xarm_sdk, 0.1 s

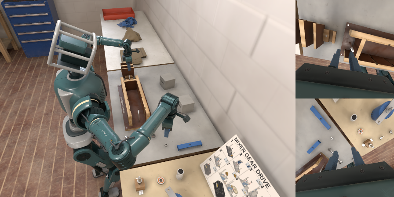R 378 -395 293, 0 -1 -100, -57 -83 0, 42. L 428 367 193, 1 0 -100, -18 -98 0, 27. Base. Camera 51 -904 1065, 29 68 -68, 92 -39 1
right.set_servo_cartesian([378.5, -395.2, 292.7, 179.8, -0.3, -34.4])
right.set_gripper_position(323)
left.set_servo_cartesian([428.2, 367.4, 193.4, -179.9, -0.7, -10.1])
left.set_gripper_position(212)
base.move(0.0, 0.0, 0.0)

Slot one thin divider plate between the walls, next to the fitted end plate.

right.set_servo_cartesian([378.7, -394.7, 293.0, 179.8, -0.4, -34.4])
left.set_servo_cartesian([442.3, 429.2, 186.7, -179.7, -0.6, -10.1])
base.move(-0.1, 0.0, 0.0)
